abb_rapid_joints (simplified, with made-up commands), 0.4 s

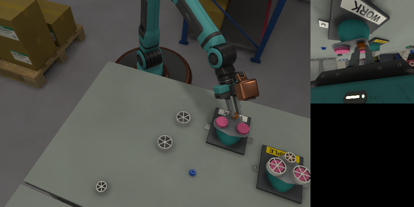R joints -36 -1 109 -11 26 14, 671 415 92, 63 35 -69, -49 87 0, 17. Camera 1244 164 884, -59 -6 -80, -11 99 0
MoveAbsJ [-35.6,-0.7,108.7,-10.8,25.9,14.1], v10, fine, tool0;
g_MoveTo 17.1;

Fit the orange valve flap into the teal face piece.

MoveAbsJ [-35.6,-0.6,109.1,-10.9,25.4,14.2], v20, fine, tool0;
g_MoveTo 10.4;
